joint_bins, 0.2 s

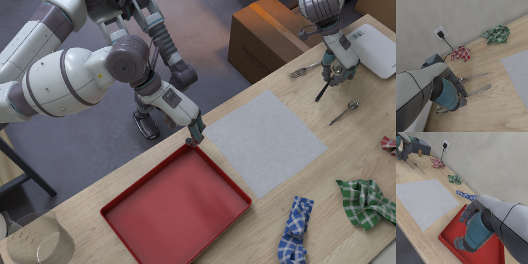R joints 113 64 -54 124 76 -83 37, 668 -234 1006, 0 0 -100, 94 34 0, 44, tips 22 26 153, 30 90 155, 6 90 154. L joints 91 50 -38 119 43 -106 60, 743 290 917, 1 0 -100, -94 -35 -1, 1, tips 21 -48 154, 30 -69 155, 6 -69 155. Torso joints 278. Base. Camera 1069 -467 1790, -41 29 -87, 58 81 0

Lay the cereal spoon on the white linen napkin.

128 128 128 128 128 128 128 95 128 128 128 128 128 128 128 128 128 131 121 123 130 127 126 130 0 128 128 128 128 128 128 128 128 128 128 128 128 128
